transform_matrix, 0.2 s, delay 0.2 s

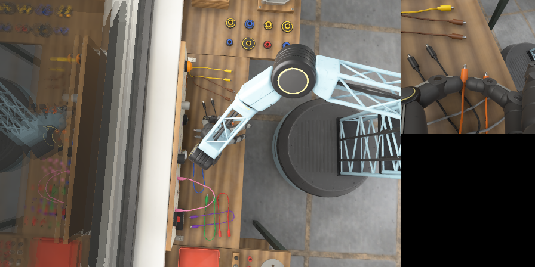R 691 -61 38, -31 -55 -77, -92 39 9, 4, tips 0 -21 158, 30 106 171, 0 6 161, -30 104 172. Base. Camera 793 118 1467, 0 -9 -100, -100 -3 1
matrix: -0.251 -0.917 -0.311 0.691 -0.736 0.389 -0.554 -0.061 0.628 0.090 -0.773 0.038; gripper: 0.004; thumb: 0.000 -0.021 0.158; index: 0.030 0.106 0.171; middle: 0.000 0.006 0.161; ring: -0.030 0.104 0.172
base: 0.000 0.000 0.000

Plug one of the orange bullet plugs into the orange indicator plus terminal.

matrix: -0.042 -0.988 -0.151 0.699 -0.777 0.127 -0.617 -0.097 0.628 0.091 -0.773 0.055; gripper: 0.000; thumb: 0.000 -0.010 0.152; index: 0.030 0.110 0.169; middle: 0.000 -0.012 0.149; ring: -0.030 0.098 0.174
